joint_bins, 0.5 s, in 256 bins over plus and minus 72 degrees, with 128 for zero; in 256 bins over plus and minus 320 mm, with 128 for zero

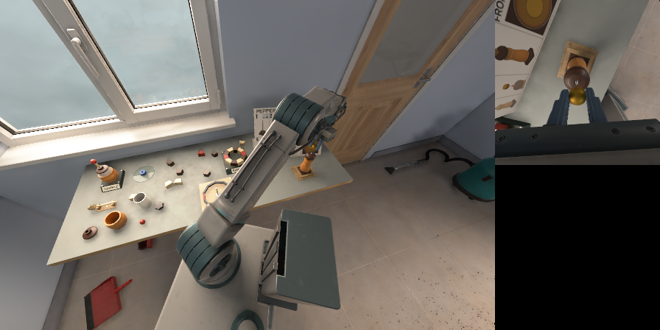R joints 124 50 6 66 -5 65 -169, -271 -554 216, 0 1 -100, -77 63 1, 24. Torso joints 587. Base. Head -78 52. Camera -62 76 792, 12 -61 -78, -98 -20 0

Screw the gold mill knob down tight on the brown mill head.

131 132 134 130 122 123 132 0 128 128 128 128 128 128
